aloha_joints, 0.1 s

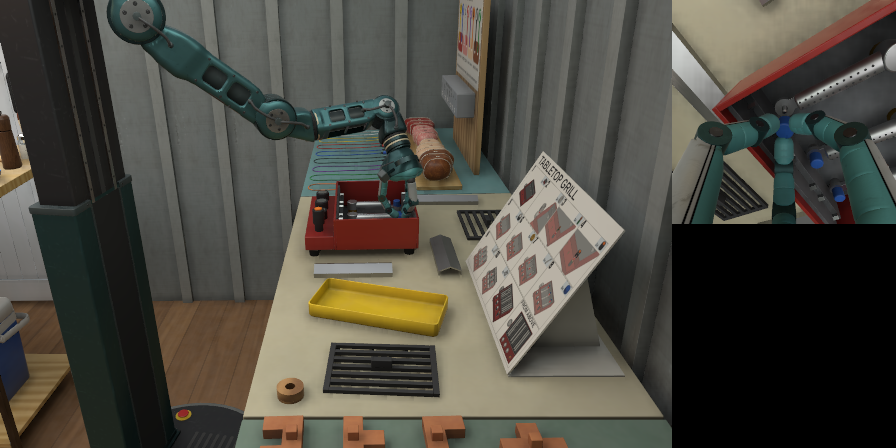R joints -30 43 51 -40 -85 -100, 584 206 93, 3 0 -100, -65 76 -2, 13, tips 0 -14 152, 12 7 152, -14 8 152. Torso joints 792. Base. Camera 718 -1116 627, -20 90 -39, 98 21 -3
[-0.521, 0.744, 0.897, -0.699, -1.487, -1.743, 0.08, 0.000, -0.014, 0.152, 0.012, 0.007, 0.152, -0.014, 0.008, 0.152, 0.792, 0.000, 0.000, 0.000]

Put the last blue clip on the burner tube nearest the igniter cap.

[-0.521, 0.743, 0.867, -0.702, -1.460, -1.718, 0.00, 0.000, -0.006, 0.149, 0.002, 0.002, 0.146, -0.004, 0.002, 0.146, 0.792, 0.000, 0.000, 0.000]
